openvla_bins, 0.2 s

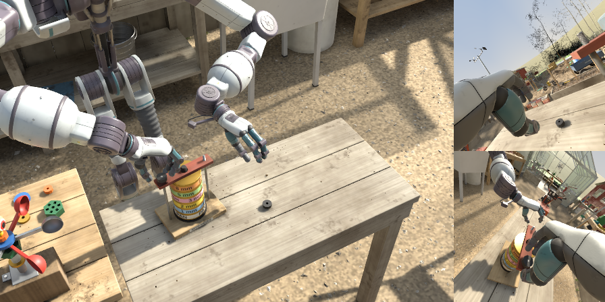R -200 64 1443, 5 70 71, 90 -34 28, 47, tips 21 25 153, 34 92 155, 9 92 155. L 87 18 1606, 49 84 24, -53 6 85, 59, tips 22 -18 154, 33 -97 155, 9 -98 154. Base. Camera 2088, -5 -70 -71

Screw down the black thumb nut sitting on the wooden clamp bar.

128 129 127 125 88 88 100 128 128 128 128 128 128 128 128 128 128 128 128 128 128 128 126 128 128 128 128 128 128 128 128 128 128 128 128
